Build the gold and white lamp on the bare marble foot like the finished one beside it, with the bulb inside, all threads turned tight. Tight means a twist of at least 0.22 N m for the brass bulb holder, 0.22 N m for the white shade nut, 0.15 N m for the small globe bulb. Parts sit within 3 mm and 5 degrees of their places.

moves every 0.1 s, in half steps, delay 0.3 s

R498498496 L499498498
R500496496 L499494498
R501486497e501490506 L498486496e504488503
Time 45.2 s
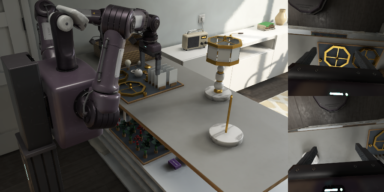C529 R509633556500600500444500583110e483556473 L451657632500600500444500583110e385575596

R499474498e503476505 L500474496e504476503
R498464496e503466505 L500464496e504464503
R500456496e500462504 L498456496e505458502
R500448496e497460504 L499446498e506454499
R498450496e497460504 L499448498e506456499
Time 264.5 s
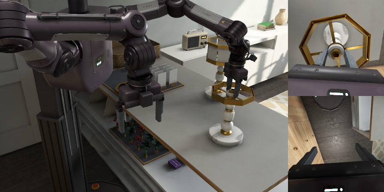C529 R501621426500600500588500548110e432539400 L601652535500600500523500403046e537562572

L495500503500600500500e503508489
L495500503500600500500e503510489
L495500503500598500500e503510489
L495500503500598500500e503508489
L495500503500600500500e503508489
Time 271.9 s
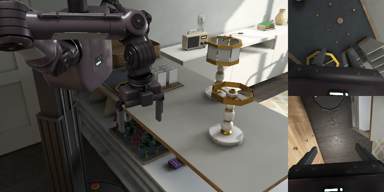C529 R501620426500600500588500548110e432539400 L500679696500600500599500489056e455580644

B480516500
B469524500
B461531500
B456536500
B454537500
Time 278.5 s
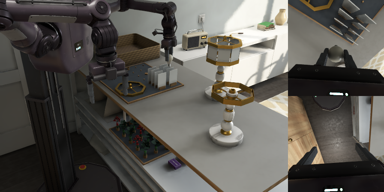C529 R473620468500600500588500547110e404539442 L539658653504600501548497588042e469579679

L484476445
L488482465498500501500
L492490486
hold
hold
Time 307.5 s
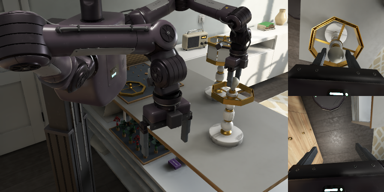C529 R518620401500600500588500548110e448540375 L600641536500600500570500571054e543557580

hold
L498500501500500500497
hold
L498498501500500500497
hold
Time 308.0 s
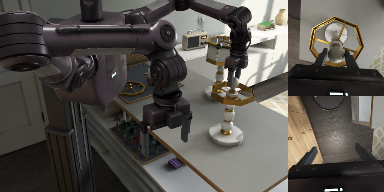C529 R518620401500600500588500548110e448539375 L600641535500600500570500571045e543557580

L498498501500500500497
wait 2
L498498501499500498497
L498498501499526498500
L498498501500566500500
L498498501500592500500
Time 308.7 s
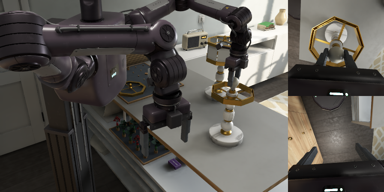C529 R518620401500600500588500548110e448539375 L600641535500600500570500571043e543557580

L498498501500598500500e501484488
L498498501500598500500
L498498501500598500500
L498498501500598500500
L498498501500598500500e499482485
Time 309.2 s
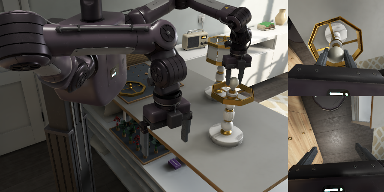C529 R518620401500600500588500548110e448539375 L601641535500600500600500508043e542555579

L497498499500598500500
L497498499502598499500e502498492
L497498499500598500500
L496498500500598500500e504504495
L496498500499598498500
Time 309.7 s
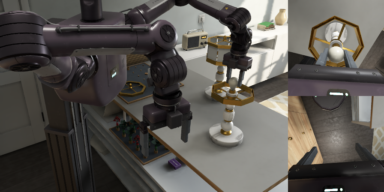C529 R518620401500600500588500548110e448539375 L601641535500600500565500424043e542551577

L496498500500598500500e504504495
L496498500500598500500
L496498500500598500500e503500494
L496498500500598500500
L494498501500598500500e503500494
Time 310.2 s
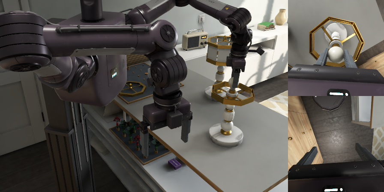C529 R518620401500600500588500548110e448540375 L601641535500600500477500403043e542551577

L495498503500598500500e504508498
L495498503500598500500
L495498503500588500500e504502495
L495498503500572500500
L495498503500560500500
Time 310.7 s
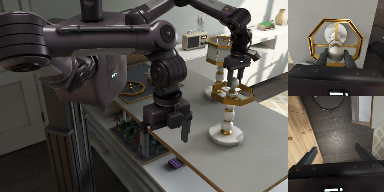C529 R518621401500600500588500548110e448540375 L601641534500600500408500462043e542551577

L496498502500552500500
L497498504500546500500
L497498504500540500500
L497498504502530499500
L496498502501522497500
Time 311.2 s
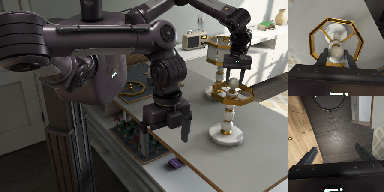C529 R518620401500600500588500548110e448539375 L601641534500600500403500523043e541550576

L496498502499516498500
L496498502500512500500
hold
L496498502500504500500
hold
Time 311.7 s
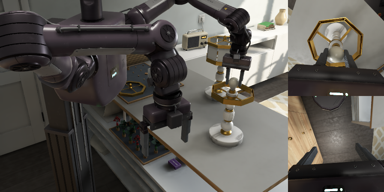C529 R518620401500600500588500548110e448539375 L601641535500600500410500544043e541549576

hold
L496498502500502500514
hold
hold
hold
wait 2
